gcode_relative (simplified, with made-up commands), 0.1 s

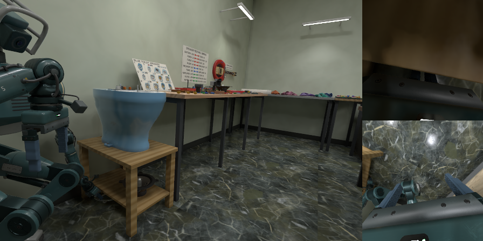R 346 -298 657, -1 0 -100, 0 -100 0, 110. L 223 457 46, 41 36 -84, 74 -67 7, 10. Base. Camera 614 -773 846, 13 98 -18, 99 -12 5

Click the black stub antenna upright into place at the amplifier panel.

T2 G91 G1 X0.0 Y0.0 Z0.0 A0.0 B0.0 C0.0 S0.0
M100 (base) 2.4 -2.1 0.0
